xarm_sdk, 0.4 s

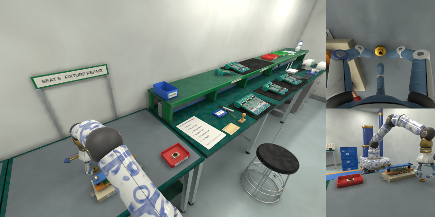R 633 107 31, 0 0 -100, 87 -50 0, 35, tips 0 -27 132, 22 13 131, -22 12 131. Base. Camera 13 99 723, 68 -49 -54, -58 -81 0
arm.set_servo_cartesian([633.3, 107.4, 31.0, 179.8, 0.0, 60.0])
arm.set_gripper_position(212)
arm.move_thumb(0.0, -27.2, 131.9)
arm.move_index(21.6, 12.6, 131.1)
arm.move_middle(-21.6, 12.4, 131.1)
base.move(0.0, 0.0, 0.0)

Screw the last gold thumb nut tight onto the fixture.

arm.set_servo_cartesian([633.1, 107.2, 6.6, 179.7, -0.1, 60.0])
arm.set_gripper_position(251)
arm.move_thumb(0.0, -29.0, 133.1)
arm.move_index(25.2, 14.9, 132.6)
arm.move_middle(-25.2, 14.1, 132.8)
base.move(-0.1, 0.0, 0.0)
